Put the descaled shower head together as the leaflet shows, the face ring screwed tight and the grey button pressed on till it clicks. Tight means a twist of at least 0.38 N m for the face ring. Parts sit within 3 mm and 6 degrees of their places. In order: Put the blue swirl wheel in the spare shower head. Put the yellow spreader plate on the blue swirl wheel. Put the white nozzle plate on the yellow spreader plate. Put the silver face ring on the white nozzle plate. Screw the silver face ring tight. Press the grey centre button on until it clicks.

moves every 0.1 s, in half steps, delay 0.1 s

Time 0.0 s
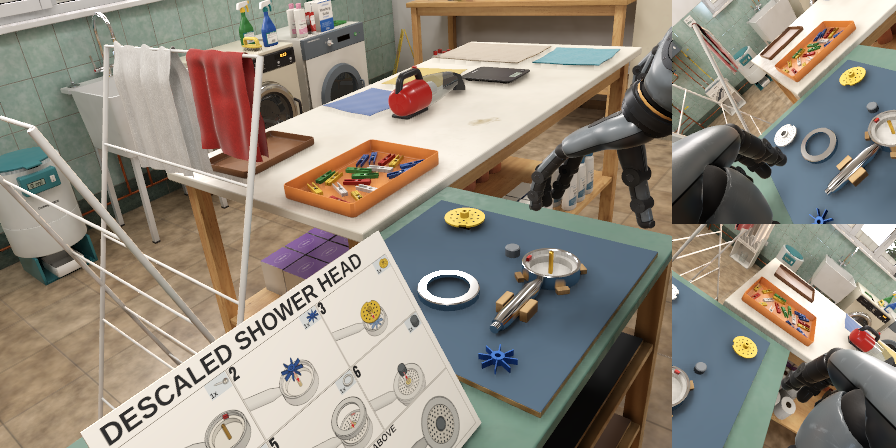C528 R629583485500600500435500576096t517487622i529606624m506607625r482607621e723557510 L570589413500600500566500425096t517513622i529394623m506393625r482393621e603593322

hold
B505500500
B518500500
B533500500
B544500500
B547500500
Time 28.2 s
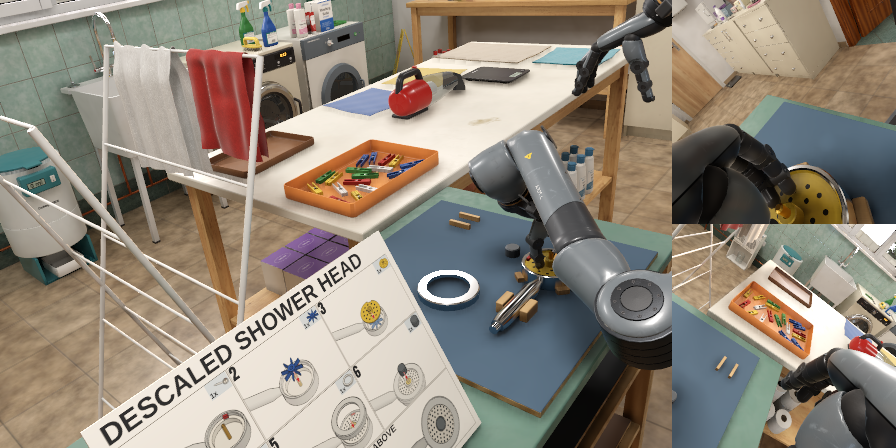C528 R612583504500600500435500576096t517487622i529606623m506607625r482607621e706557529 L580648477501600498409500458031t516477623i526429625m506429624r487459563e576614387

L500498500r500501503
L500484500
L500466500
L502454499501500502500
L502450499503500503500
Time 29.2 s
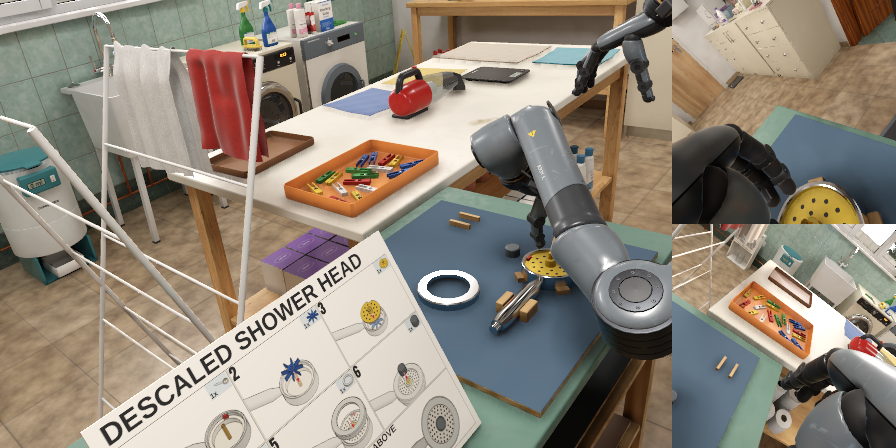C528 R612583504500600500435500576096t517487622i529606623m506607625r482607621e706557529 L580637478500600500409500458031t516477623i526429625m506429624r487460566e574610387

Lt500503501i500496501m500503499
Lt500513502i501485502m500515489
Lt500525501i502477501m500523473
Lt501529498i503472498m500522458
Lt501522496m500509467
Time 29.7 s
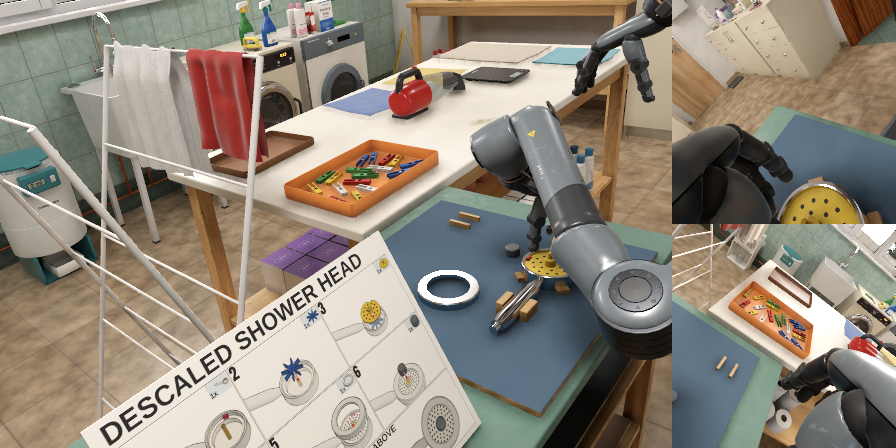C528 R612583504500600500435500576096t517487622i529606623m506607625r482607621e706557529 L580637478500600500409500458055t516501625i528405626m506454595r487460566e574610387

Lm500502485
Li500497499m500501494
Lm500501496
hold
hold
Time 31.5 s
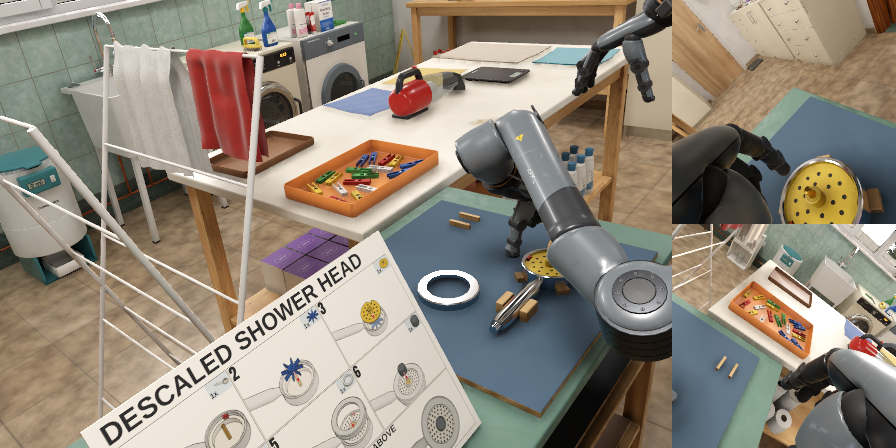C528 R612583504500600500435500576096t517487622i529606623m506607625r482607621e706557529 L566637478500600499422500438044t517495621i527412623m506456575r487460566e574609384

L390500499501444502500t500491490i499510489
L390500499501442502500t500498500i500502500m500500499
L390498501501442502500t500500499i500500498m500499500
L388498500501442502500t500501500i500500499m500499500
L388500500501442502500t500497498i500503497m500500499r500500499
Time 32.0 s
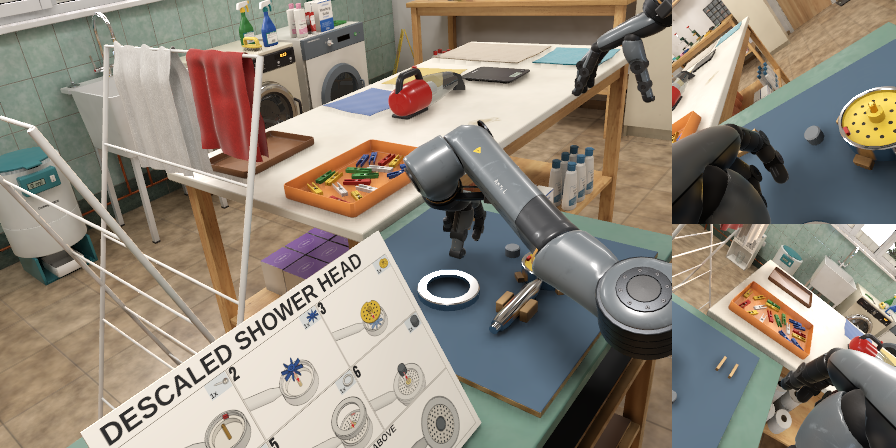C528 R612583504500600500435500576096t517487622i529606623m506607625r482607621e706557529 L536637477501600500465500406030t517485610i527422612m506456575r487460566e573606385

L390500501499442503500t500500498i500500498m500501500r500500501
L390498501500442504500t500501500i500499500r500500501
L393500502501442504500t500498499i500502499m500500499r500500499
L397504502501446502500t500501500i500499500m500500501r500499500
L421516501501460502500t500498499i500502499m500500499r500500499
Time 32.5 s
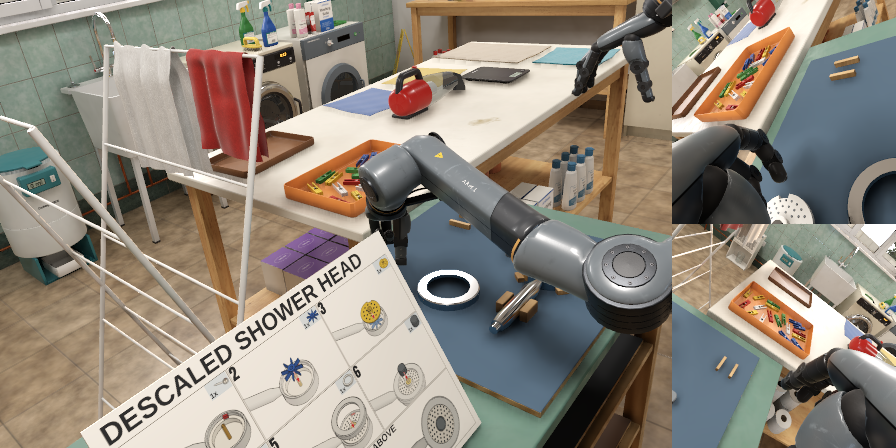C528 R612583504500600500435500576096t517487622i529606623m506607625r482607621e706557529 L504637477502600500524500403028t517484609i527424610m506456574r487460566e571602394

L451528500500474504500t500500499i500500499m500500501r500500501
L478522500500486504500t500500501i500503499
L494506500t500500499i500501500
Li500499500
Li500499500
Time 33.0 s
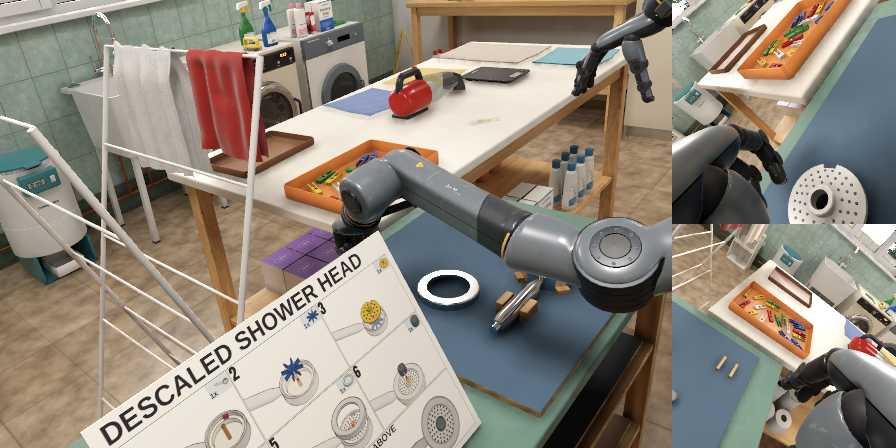C528 R612583504500600500435500576096t517487622i529606623m506607625r482607621e706557529 L497641477500600500536500407027t517484608i527425609m506456575r487460567e572602398

hold
hold
L506514510
L513526521
L514534525
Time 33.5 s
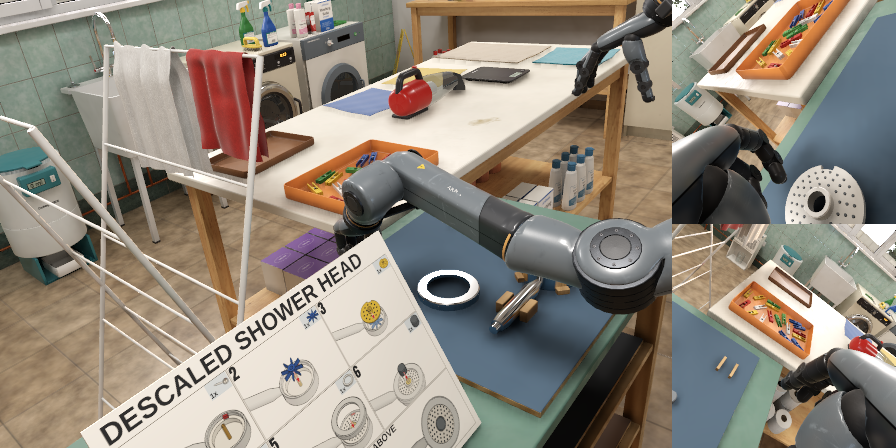C528 R612583504500600500435500576096t517487622i529606623m506607625r482607621e706557529 L498644480500600500535500406027t517484607i527424609m506456575r487460567e572603399

L511536522
L507534512
L504528505
L501524502502500499500
L500520500
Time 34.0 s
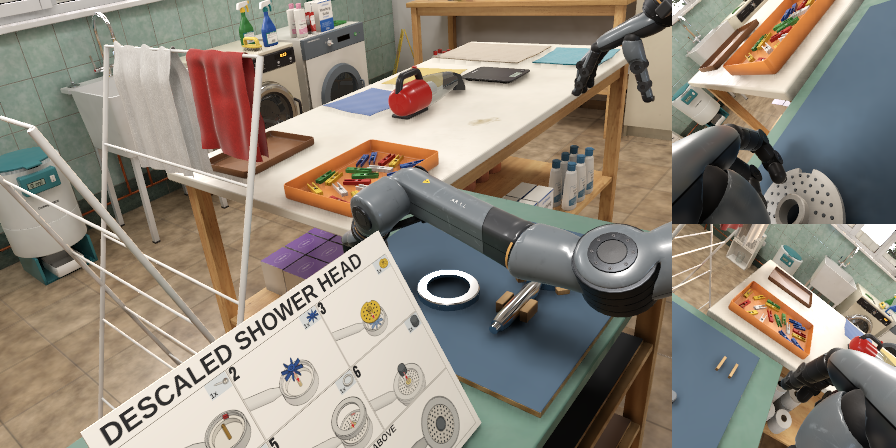C528 R612583504500600500435500576096t517487622i529606623m506607625r482607621e706557529 L500653483500600500535500406027t517484607i527424609m506456575r487460567e574606402

L500512500
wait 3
Lt500497501i500502501
Lt500495500i500504500
Li500505500
Lt500496500i499505500
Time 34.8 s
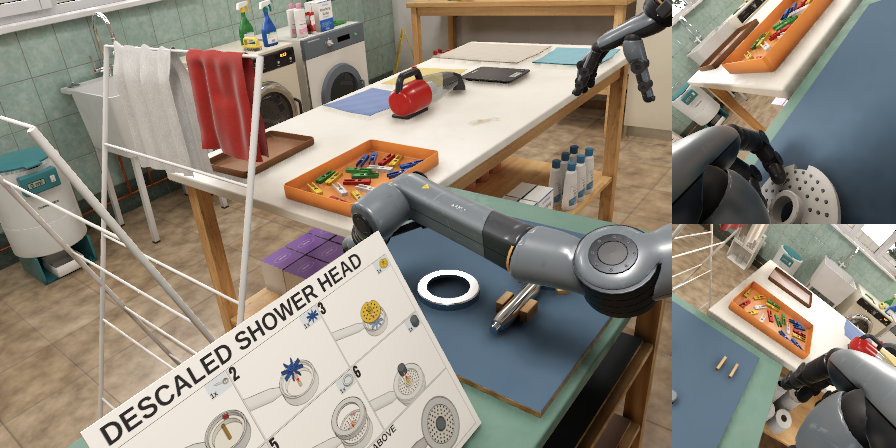C528 R613583504500600500435500576096t517487622i529606623m506607625r482607621e706557529 L500654483500600501536501407022t517480607i526427609m506456575r487460567e574607402

Li500504500
Li500504500
Lt500498500i500504500
L500502500t500497500i500504500
Lt500496500i500504500
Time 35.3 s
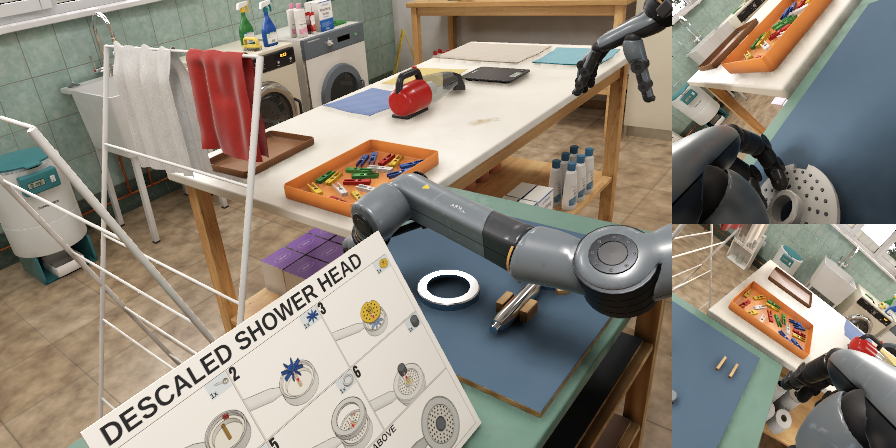C528 R613583504500600500435500576096t517487622i529606623m506607625r482607621e706557529 L500654483500600501535500407016t517477607i526434608m506456575r487460567e574607402

Lt500501500i500501500
Lt500498500i500502499m500500499r500500499
Lt501496499i500504498m500500497r500500497
L500500500t501495499i500505498
L500486500t501495499i500506498m500500497r500500497e493488494
L500470500m500500497r500500497
L502452499i499507498m500500497r500500497
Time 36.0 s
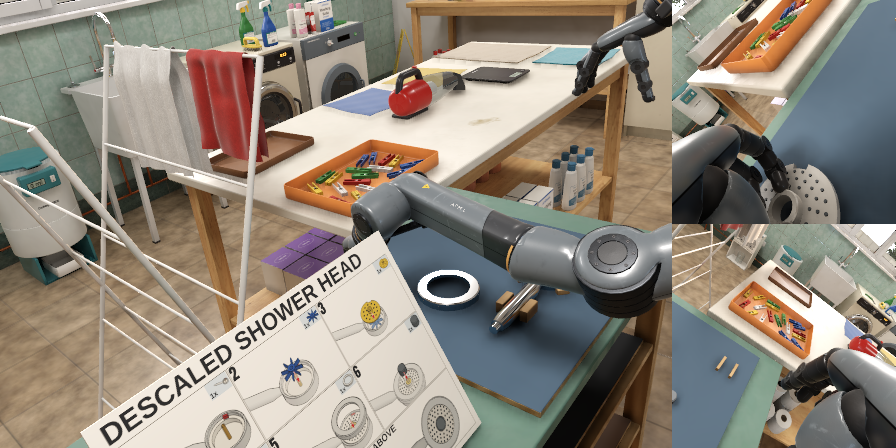C528 R612583504500600500435500576096t517487622i529606623m506607625r482607621e706557529 L500652483500600500535500406013t517475607i526435609m506456571r487460563e573605401

L510444498500496500500t500495498m500500497r500500497
L535448497500484500500
L567466495499470498500m500500497r500499497
L590482492499462498500
L600494492500458500500m500500497r500499498
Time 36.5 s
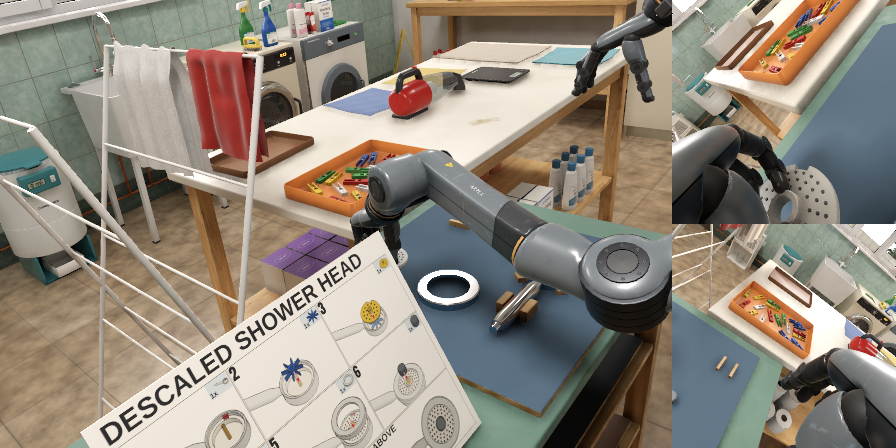C528 R612583504500600500435500576096t517487622i529606623m506607625r482607621e706557529 L510640482500600500550500413012t516474607i526435609m506456567r487459559e573607386

L602500492500456500500
L602500492499456498500
L603502493499456498500t502496498m500499498r500499499
L601502494499454498500
L602500492499454498500
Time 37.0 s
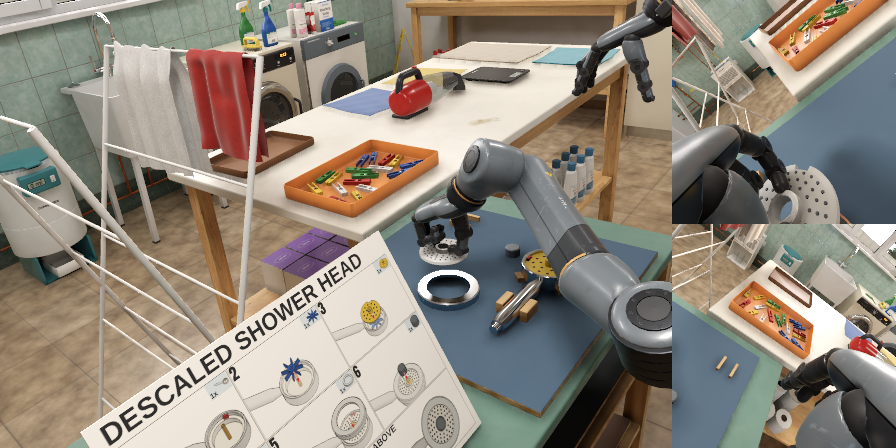C528 R612583504500600500435500576096t517487622i529606623m506607625r482607621e706557529 L538640479500600501581501441013t517474607i526435610m506455564r487458557e577614378

L602500492499456498500
L602502492497456499500
L598502493497456499500
L591500496497458499500e513528553
L585498498497464499500e483474543
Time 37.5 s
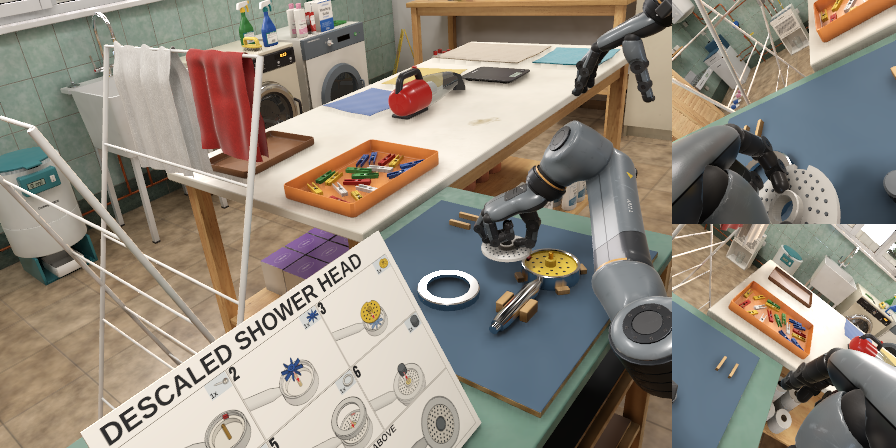C528 R612583504500600500435500576096t517487622i529606623m506607625r482607621e706557529 L567640477500600501599501484013t517474608i526435610m506455563r486457557e581623387

L572504497497470499500e453414527
L553514492497474499500e455404522
L531514492497482497500e474438517
Le490474508
hold
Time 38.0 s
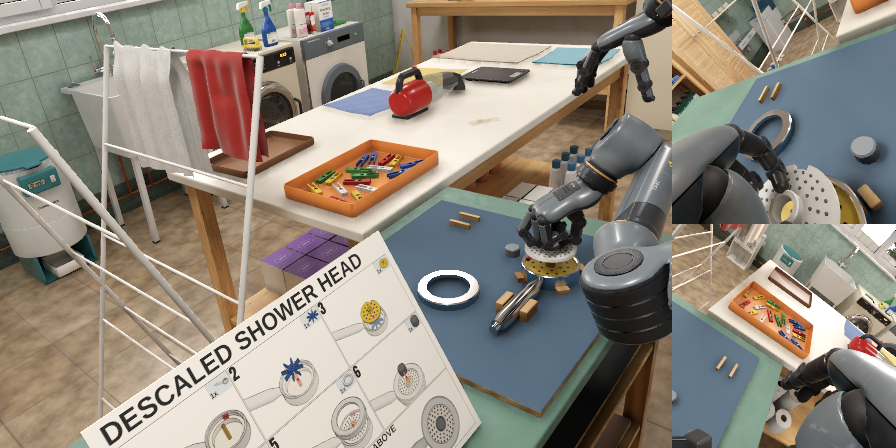C528 R612583504500600500435500576096t517487622i529606623m506607625r482607621e706557529 L580642476500600501600500503013t517474608i526435610m506455563r486457557e573606392

hold
L500500500
L499504503e496490501
L500508504500502500500e496488500
L500508504e496488500
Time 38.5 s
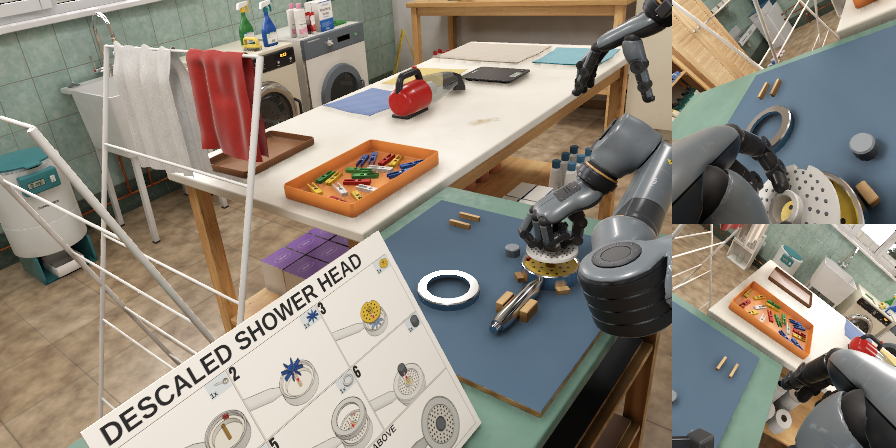C528 R612583504500600500435500576096t517487622i529606623m506607625r482607621e706557529 L580643476500600500600500502013t517474608i526435610m506455563r486457557e572605392

L501510502e496488500
L500510500e496486500
L500510500e496484500
L500510500e497490499
L499508498e498490501
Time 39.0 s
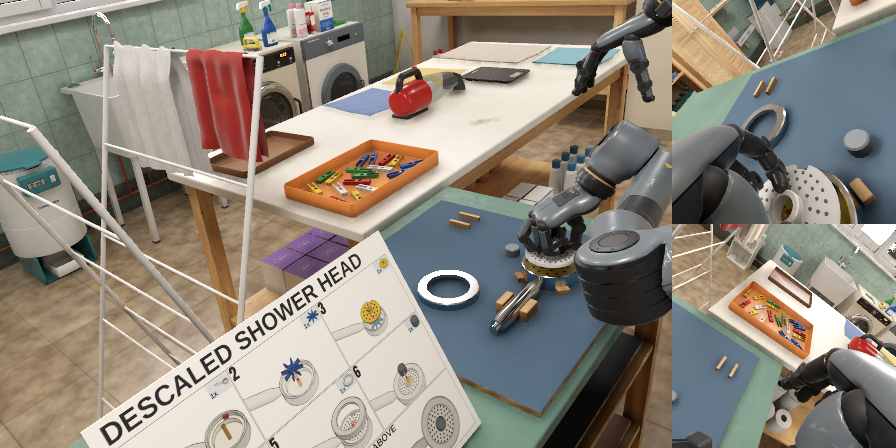C528 R612583504500600500435500576096t517487622i529606623m506607625r482607621e706557529 L580646477500600500600500502013t517474608i526435610m506455563r486457557e571601392

L500508500
L502510499
L502510499
L500510500
L500510500
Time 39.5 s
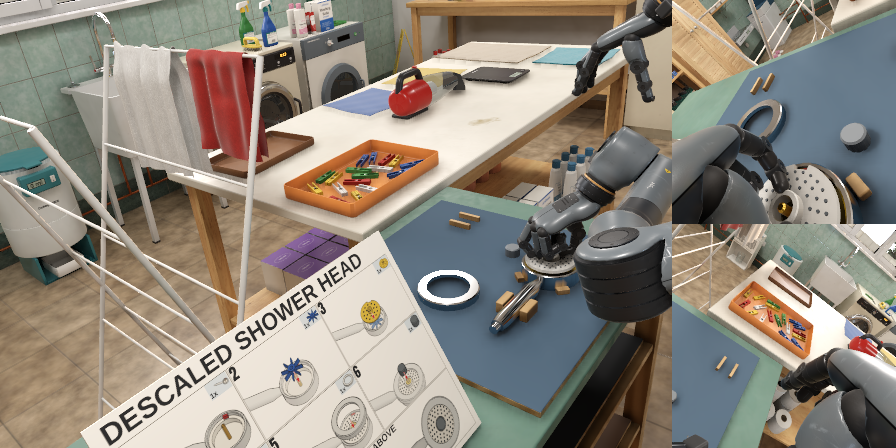C528 R612583504500600500435500576096t517487622i529606623m506607625r482607621e706557529 L580649477500600500600500502013t517474608i526435610m506455563r486457557e571601392

L502510499
L500510500
L500508500
hold
hold
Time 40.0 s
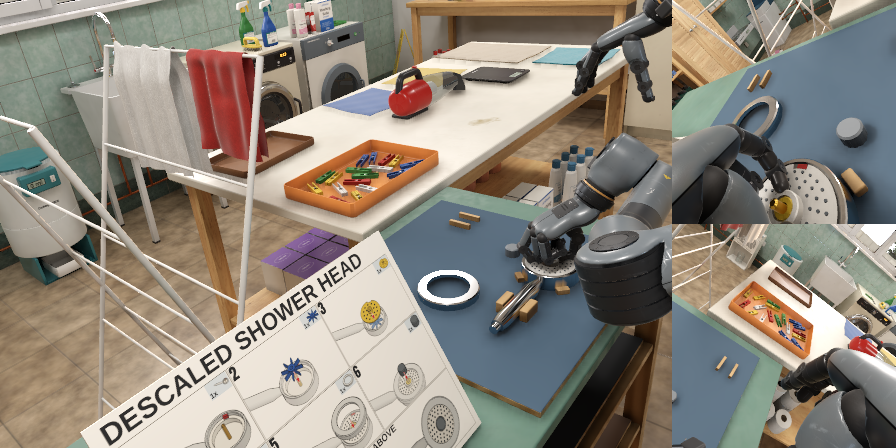C528 R612583504500600500435500576096t517487622i529606623m506607625r482607621e706557529 L580651477500600500600500502013t518474608i526435609m506455563r486457557e571602392

L500500500
Lt500496499i500507496
hold
hold
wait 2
Lt501498499i500504498
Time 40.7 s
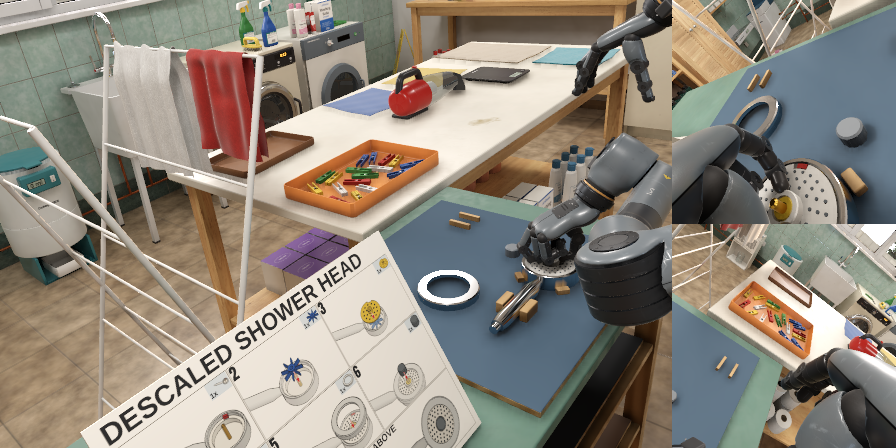C528 R612583504500600500435500576096t517487622i529606623m506607625r482607621e706557529 L580651477500600500600500502014t517475608i526434609m506455563r486457557e571602392

Lt500499500i500501500
Lt500501500i500499500
Lt500502500i500498500
Lt500503500
Lt500503501i500498500
Lt500507500i500493500m500501504r500501503
Lm500500506r500501505
Lt500505500m500500506r500501505
Lt500501500m500500506r500501506
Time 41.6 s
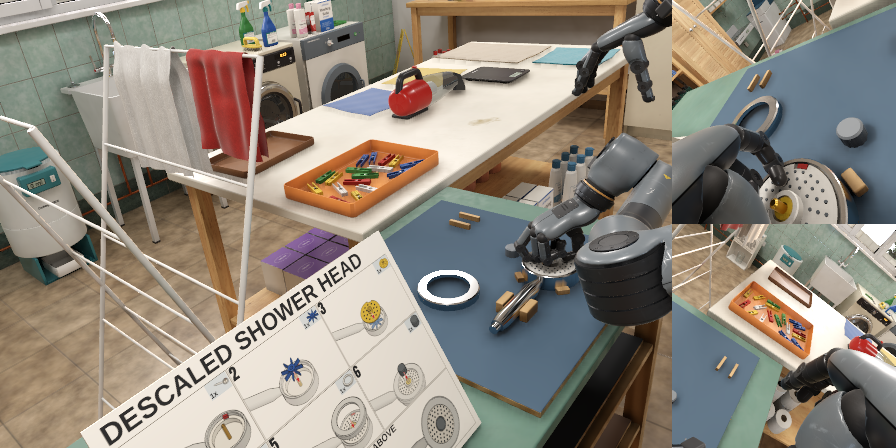C528 R612583504500600500435500576096t517487622i529606623m506607625r482607621e706557529 L580651477500600500600500502026t517483608i526426609m506456569r487459562e571602392

L500494500t500499500i500499500m500500505r500501505
L500484500m500501504e496486501
L500470500r500500502e493470503
L502456499e490458502
L502448499m500500501e490452502
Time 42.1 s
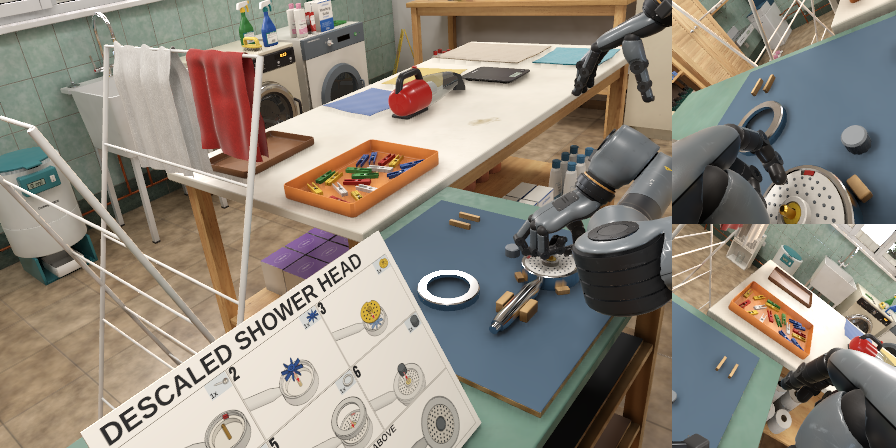C528 R612583504500600500435500576096t517487622i529606623m506607625r482607621e706557529 L580643477500600501600500502025t517482608i527425609m506457574r487459567e570596392

L500452500e492450501
L497466499e495458504
L500484500
hold
hold
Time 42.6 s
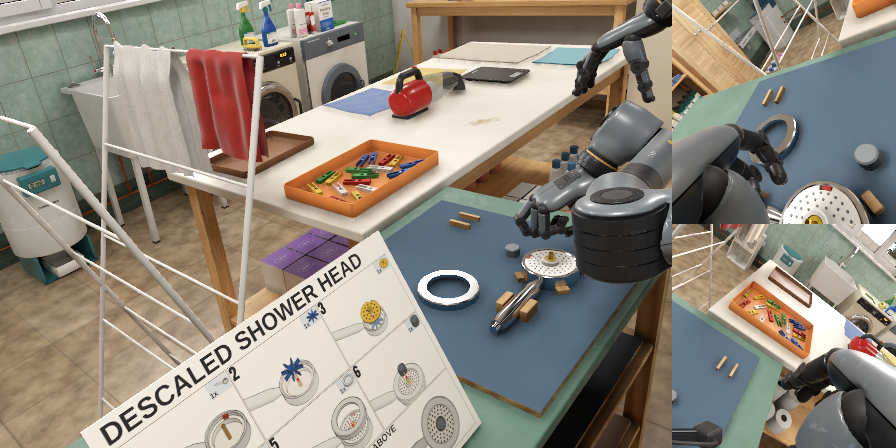C528 R612583504500600500435500576096t517487622i529606623m506607625r482607621e706557529 L580637477500600500600500502025t517482608i527425609m506457575r487459567e569588393

L500500500
Li500500501
Lt500503506i500494508m500499509
Lt500513514i501482515m500487532
Lt500525514i502477513m500458546
Lt500526507i502478505m500446536
Lm500454515
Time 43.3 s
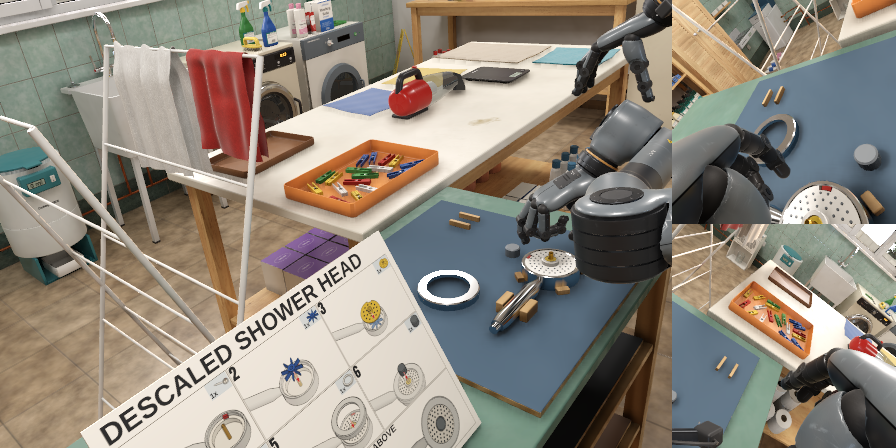C528 R612583504500600500435500576096t517487622i529606623m506607625r482607621e706557529 L580637477500600500600500502069t516502624i528402625m506431618r487459567e569588393

Lm500474501
Lm500488499
Lm500495500
Li500498499
hold
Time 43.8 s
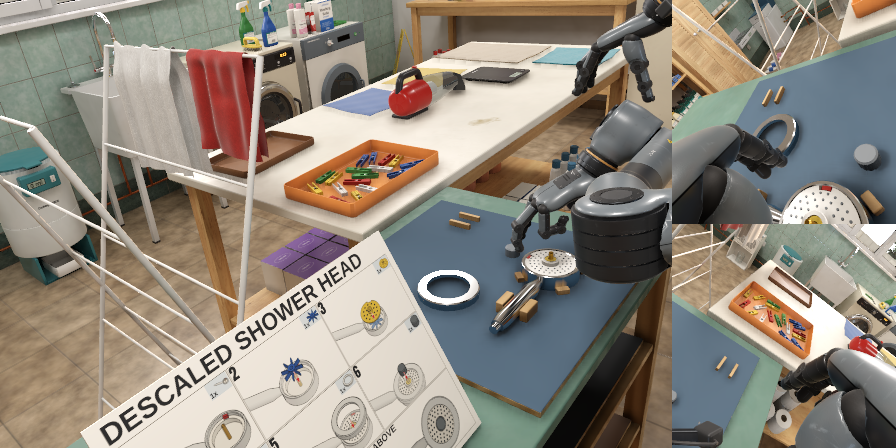C528 R612583504500600500435500576096t517487622i529606623m506607625r482607621e706557529 L580637477500600500600500502096t517512622i529396624m506393625r487459567e569588393

hold
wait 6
L477500496498492501500t500496502i500499500m500501500e498480494
L449500492499484503500t500487502i500505500m500507500e498468494
L423498490500476504500t500482502i499510500m500512500
L406500486500470504500i499511500m500512500
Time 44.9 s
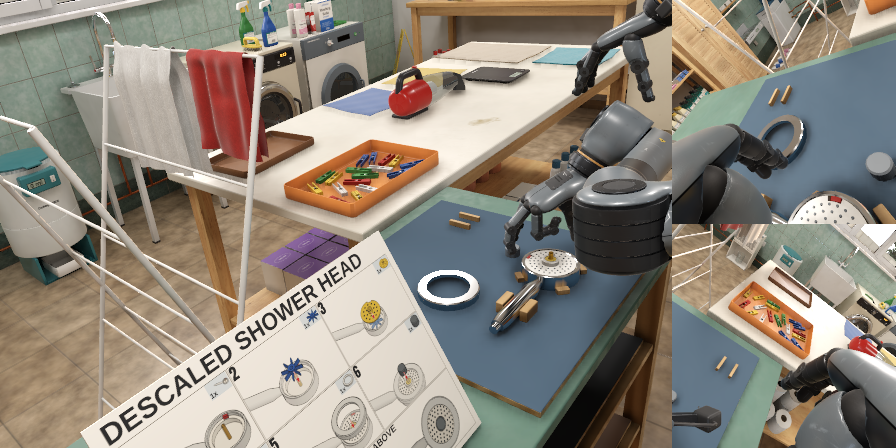C528 R613583504500600500435500576096t517487622i529606623m506607625r482607621e706557529 L572637475499600499599501510088t517504624i528401625m506397625r487459567e568584391

L400502486500468504500t500490500i499510500m500512500
L406506486499470507500t500489500i499511500m500512500
L431520489499478507500t500487500i499511500m500512500
L458532493500488504500t500489500i499510500m500512500
L482522498i499510500m500512500
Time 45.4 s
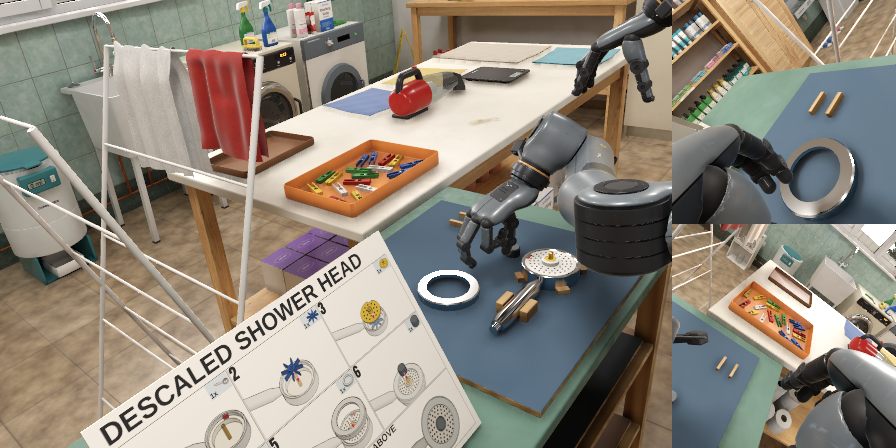C528 R612583504500600500435500576096t517487622i529606623m506607625r482607621e706557529 L548641472495600498593506535046t517482624i526421625m506419625r487459567e569586391

L497508499t500499499i500502499m500502499
L502500499i500502500m500501500
Li500501500m500501500
Lt500496500i500504500m500504500r500500499
L500500500500498500500t500499501i500502500m500502500r500501500
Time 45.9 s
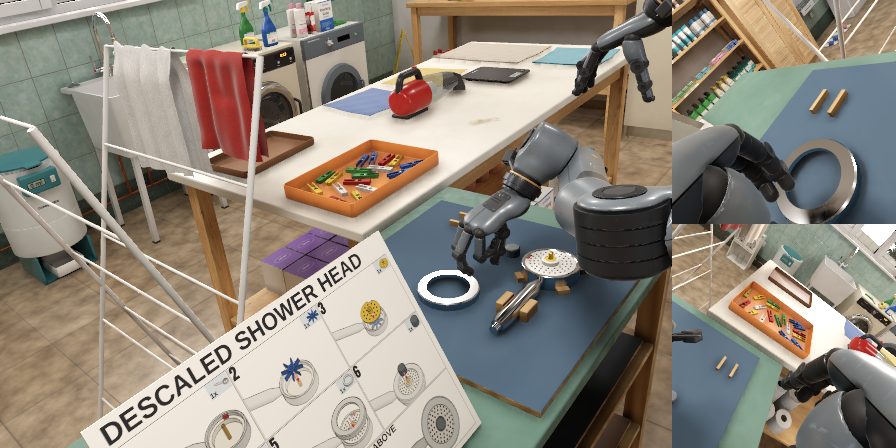C528 R612583504500600500435500576096t517487622i529606623m506607625r482607621e706557529 L548642472494600498593506535038t517480623i526427625m506425625r487459567e569587391

Lt500499500i500502500m500501500e500494500
L495506509i500501500m500502500
L485520523i500500499
L483534526i500499500m500501500r500499500
L484538519i500499500
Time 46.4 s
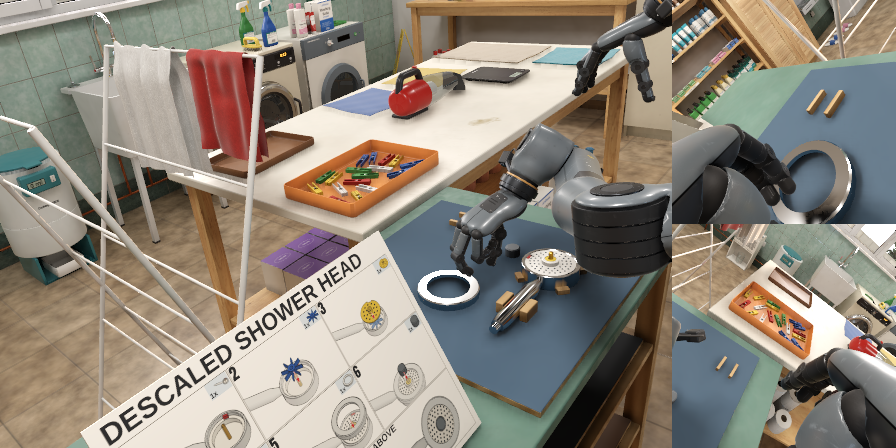C528 R613583504500600500435500576096t517487622i529606623m506607625r482607621e706557529 L546645475494600498593506536034t517479623i526428624m506428624r487460567e569588395

L489536511
L495528504
L502520499
L501510497
hold
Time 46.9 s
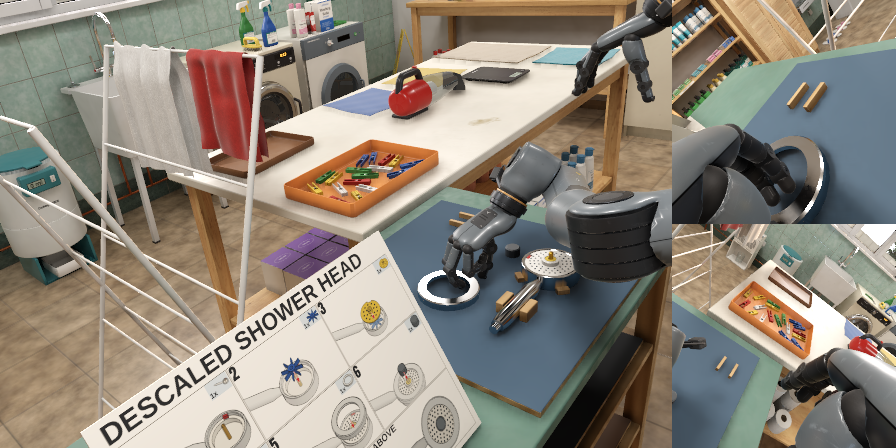C528 R612583504500600500435500576096t517487622i529606623m506607625r482607621e706557529 L544653477494600497593506536035t517479623i526427624m506428624r487459567e570592397

hold
hold
Lt500496500i500504500m500505500
hold
Lt500496500i500504500m500505500
Lt500497500i500504500m500505500
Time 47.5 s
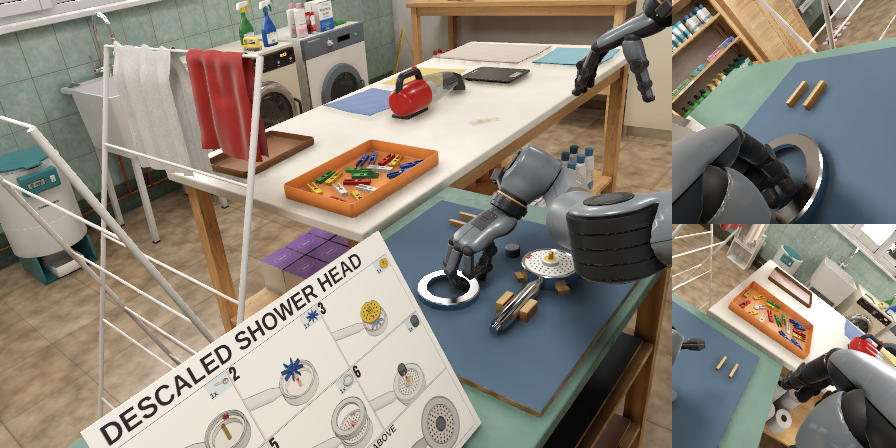C528 R612583504500600500435500576096t517487622i529606623m506607625r482607621e706557529 L544653477494600498593506536028t517476623i526431624m506432625r487459567e569592397

Lt500497500i500504500m500505500
Lt500497500i500504500m500505500
Lt500497500i500504500m500505500
Lt500497500i500504500m500505500
Lt500496500i500505500m500501500
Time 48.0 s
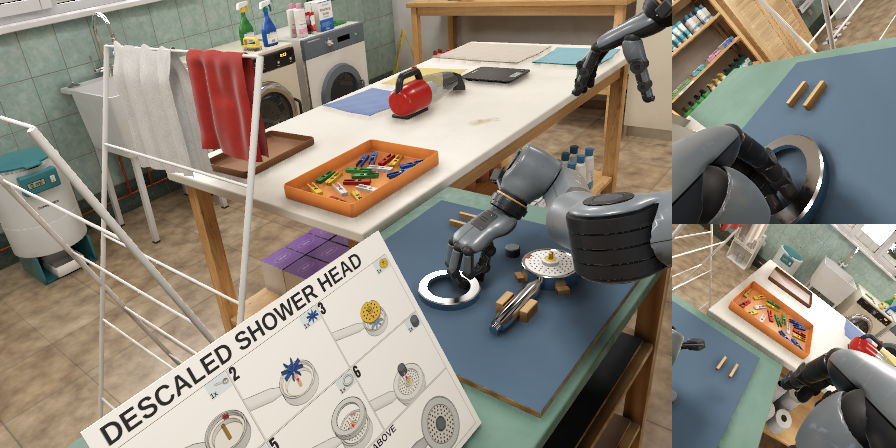C528 R612583504500600500435500576096t517487622i529606623m506607625r482607621e706557529 L544653477494600498593506536017t517472623i525437625m506439625r487459567e569592397

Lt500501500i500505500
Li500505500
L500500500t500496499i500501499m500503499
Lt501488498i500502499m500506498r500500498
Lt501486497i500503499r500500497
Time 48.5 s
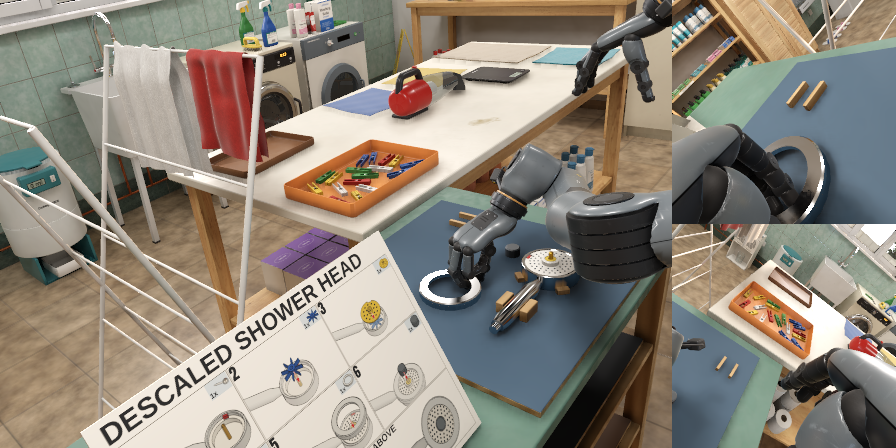C528 R612583504500600500435500576096t517487622i529606623m506607625r482607621e706557529 L544653477494600498593506536014t517471623i525441624m506440625r487459566e569592397

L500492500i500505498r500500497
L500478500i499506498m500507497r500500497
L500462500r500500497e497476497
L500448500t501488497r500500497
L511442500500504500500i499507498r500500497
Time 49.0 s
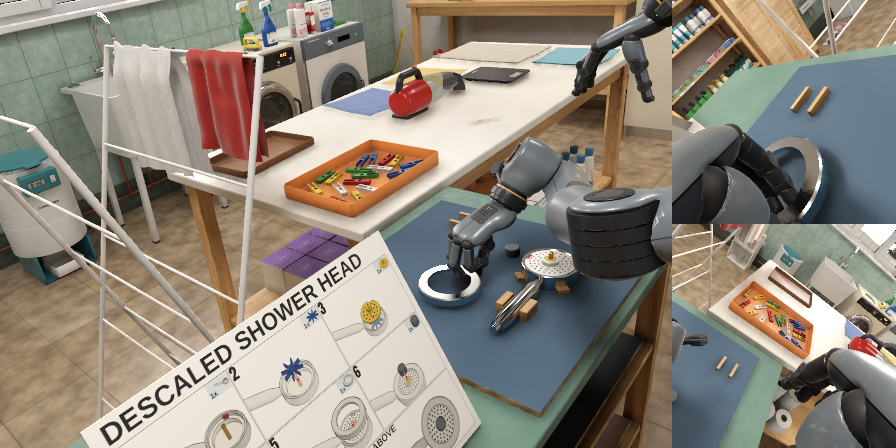C528 R612583504500600500435500576096t517487622i529606623m506607625r482607621e706557529 L544646477494600498593506536013t517470623i525440625m506441625r487459561e569588396

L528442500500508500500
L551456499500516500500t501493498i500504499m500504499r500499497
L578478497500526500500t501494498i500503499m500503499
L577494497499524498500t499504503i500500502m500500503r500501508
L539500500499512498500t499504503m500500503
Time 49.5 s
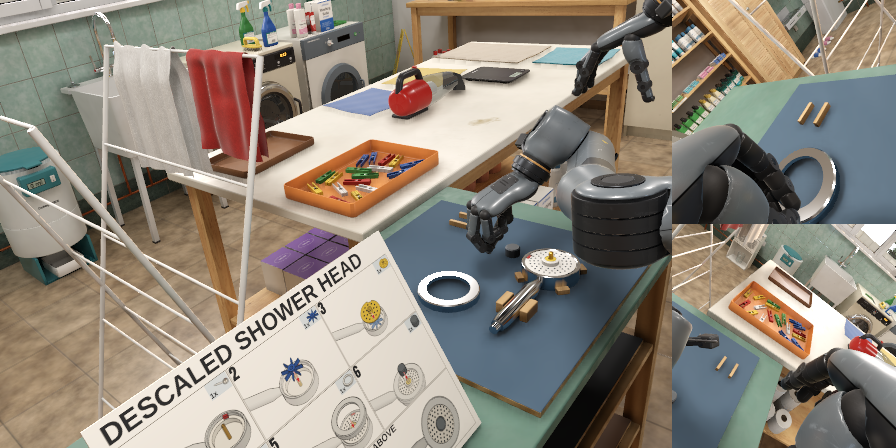C528 R612583504500600500435500576096t517487622i529606623m506607625r482607621e706557529 L557636477494600499597506522000t518458621i524446623m506449622r487459558e569584392

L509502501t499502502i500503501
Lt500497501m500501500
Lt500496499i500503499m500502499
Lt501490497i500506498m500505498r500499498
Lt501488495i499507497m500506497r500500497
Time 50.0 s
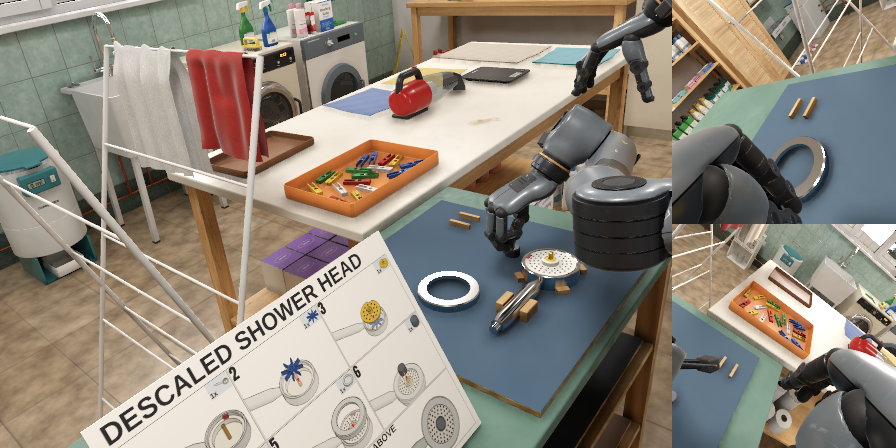C528 R612583504500600500435500576096t517487622i529606623m506607625r482607621e706557529 L560636476494600499598506519000t517459623i524448625m506450624r487460566e569584392

L497500497500498500500t501491497i500505498m500503498
L479500491500492500500t501500499i500496500m500495500r500501500
L462502485500486500500t501513501i501488501m500485502r500500502
L451508479500480500500t500520501i502481500m500482501r500500503
L448516478501478502500m500483501
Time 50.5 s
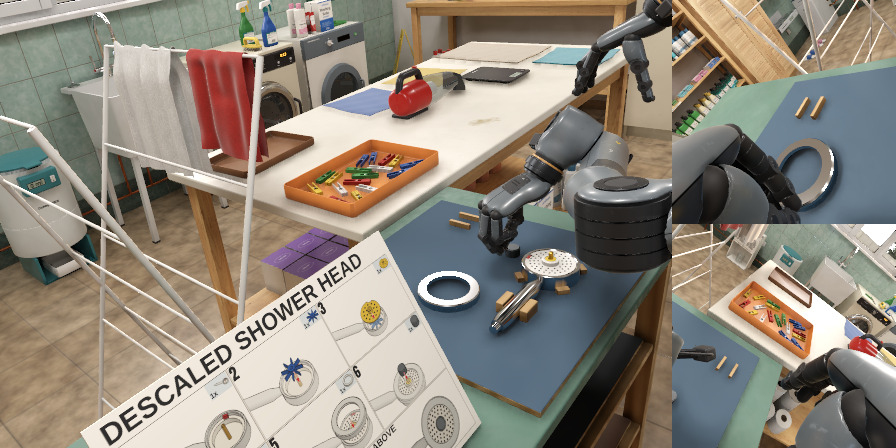C528 R612583504500600500435500576096t517487622i529606623m506607625r482607621e706557529 L552637473495600498596506529015t517469624i525437625m506437625r487460566e569585391

L464526484501486502500m500490500
L482530492500492500500i500496500
L492518497
hold
hold
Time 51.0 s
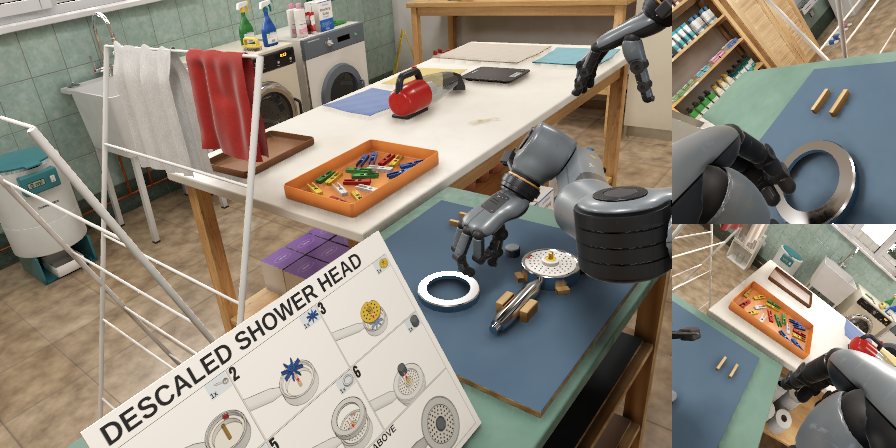C528 R612583504500600500435500576096t517487622i529606623m506607625r482607621e706557529 L547642471495600498593506536034t516478624i526428625m506428625r487460567e569587390

L494514513
L484530526498500501500
L485540523
L491538514e502510516
L496532506
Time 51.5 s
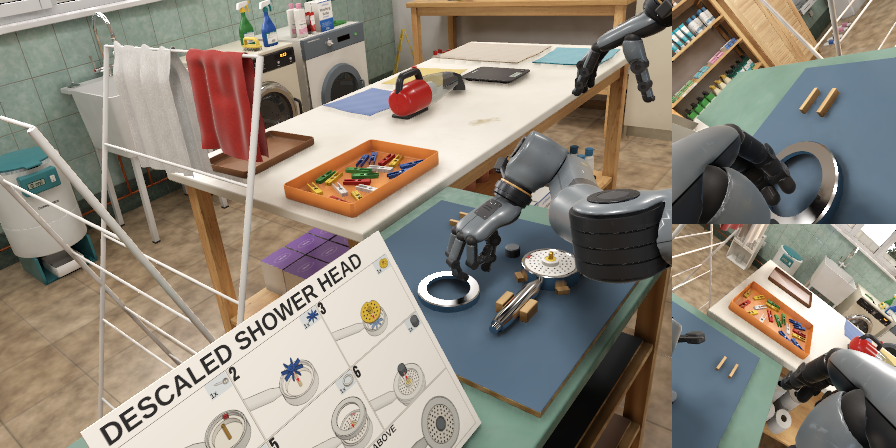C528 R612583504500600500435500576096t517487622i529606623m506607625r482607621e706557529 L544650476495600497593506536034t516478624i526428625m506428625r487460567e569590395

L498522501
L501514497
hold
hold
Lt500495500i500503500m500504500
Lt500493500i499506500m500506500
